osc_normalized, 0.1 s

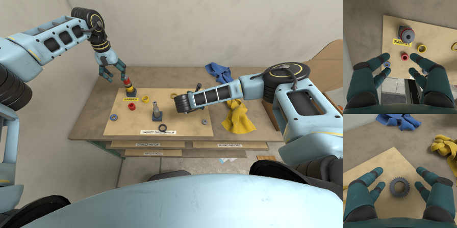R 514 -221 71, 54 -55 -64, -71 -70 1, 67, tips 19 -42 131, 19 42 131, -19 42 131, -19 -42 132. L 608 188 207, 0 0 -100, 0 -100 0, 40, tips 19 28 131, 19 -28 131, -19 -28 131, -19 28 131. Base. Camera 123 -10 585, 52 -8 -85, -15 -99 0

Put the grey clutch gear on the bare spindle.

[0.002, 0.003, -0.035, 0.000, 0.000, 0.000, -0.21, 0.000, 0.000, 0.000, 0.000, 0.000, 0.000, 0.000, 0.000, 0.000, 0.000, 0.000, 0.000, 0.000, 0.000, 0.000, 0.000, 0.000, 0.000, 0.29, 0.000, 0.000, 0.000, 0.000, 0.000, 0.000, 0.000, 0.000, 0.000, 0.000, 0.000, 0.000, 0.000, 0.000, 0.000]
